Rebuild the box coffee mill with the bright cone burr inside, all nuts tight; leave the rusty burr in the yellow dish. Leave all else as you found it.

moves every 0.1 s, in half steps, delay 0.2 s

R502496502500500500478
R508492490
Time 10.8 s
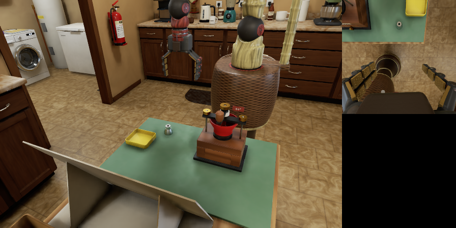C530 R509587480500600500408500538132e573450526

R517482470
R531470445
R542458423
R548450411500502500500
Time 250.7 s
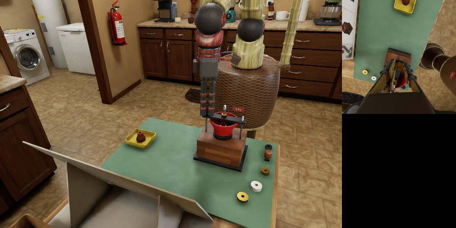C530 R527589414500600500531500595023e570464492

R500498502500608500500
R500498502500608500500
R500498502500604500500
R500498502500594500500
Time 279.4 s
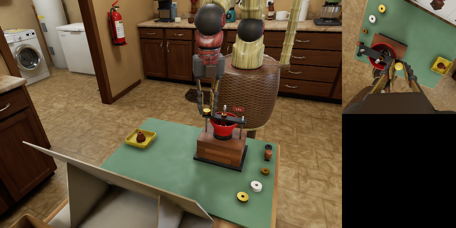C530 R527590414500600500402500518024e570464492

R500496502500612500500
R500498502500610500500
R500498502500610500500
R500498502500612500500
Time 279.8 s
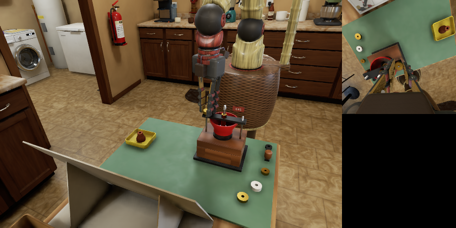C530 R527590414501600500453500588024e570464492

R500498502502612500500
R500498502502610500500
R500498502500610500500
R500498502500610500500
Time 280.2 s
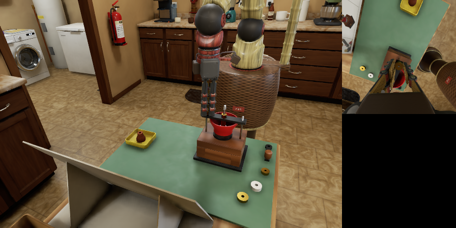C530 R527590414501600500520500598024e570465491

R500498502500598500500
R500498502500582500510
R500498502500560500500
R500498502500538500500
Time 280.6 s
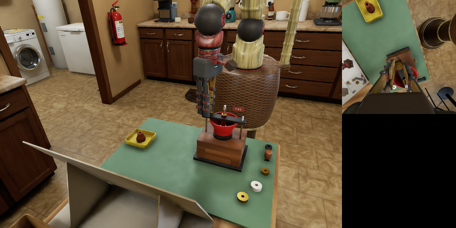C530 R527590414501600500580500560024e570464492

R500498502500518500500
hold
R500496504500502500500
hold
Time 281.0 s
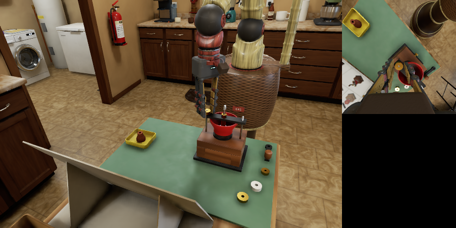C530 R527590414501600500592499538034e570464492

hold
R500496502
hold
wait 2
R500480502
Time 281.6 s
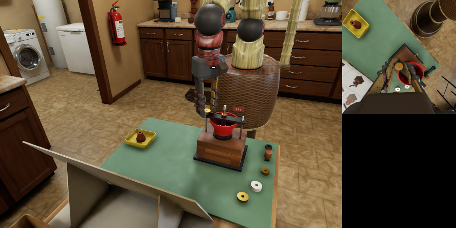C530 R527590414501600500593499538034e570464492

R500462502500498500503
R502446500500490500500
R506444500500480500500
R518438488500470500500
R532434477500464500500
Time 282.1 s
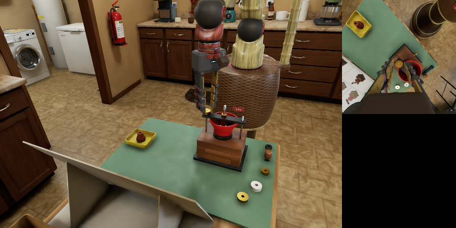C530 R528583414501600500591499542035e572461495

R549450465500460500500
R561472457500458500500
R567496453500460500500
R567512451500460500500
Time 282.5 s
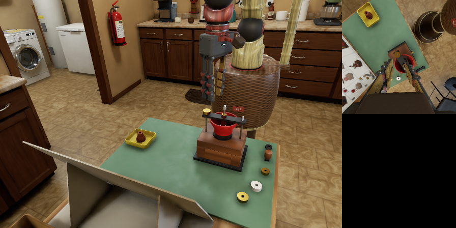C530 R535572408500600500577500564037e576460494

R565528455500460498500
R561538457500460498500
R557544459498460498500
R553550463498458500500
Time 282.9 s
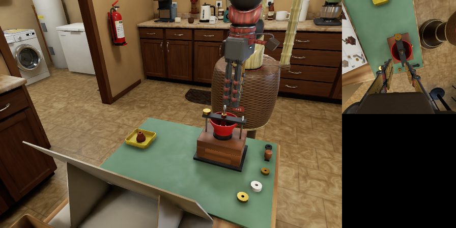C530 R549576398500600501555499584037e580463487

R549556467498460500500
R545560469498460500500
R541564471498460498500
R537568473498460498500
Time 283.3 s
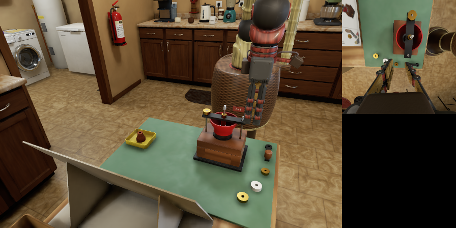C530 R561589389500600501524499597037e583469478

R534574477498460498500
R528576483498460500500
R522576488498460500500
R516574490498462500500
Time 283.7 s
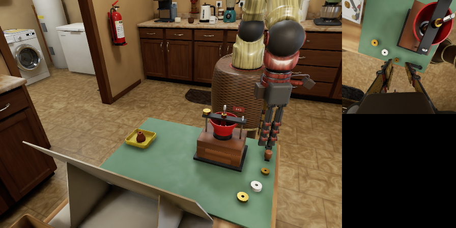C530 R568602383501600500499500600037e585478469

R510566496500466500500
R506554500500472500500
R502536500498482500500
R500520502498488498500
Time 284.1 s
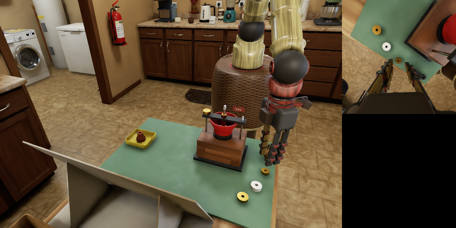C530 R571619381500600501471499596037e585485463

R500506502
hold
hold
R498516502
